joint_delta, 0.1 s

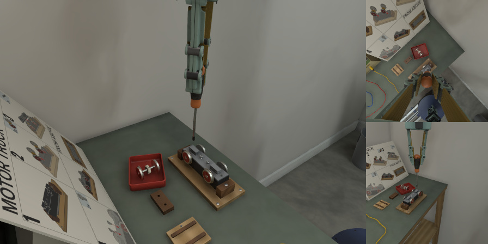R joints 37 30 95 -1 53 -165, 657 -473 261, 2 -4 -100, -78 -63 1, 32. Torso joints 120. Camera 976 -65 477, -48 -69 -54, -82 57 0

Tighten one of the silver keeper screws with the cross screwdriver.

R488499514509498491468
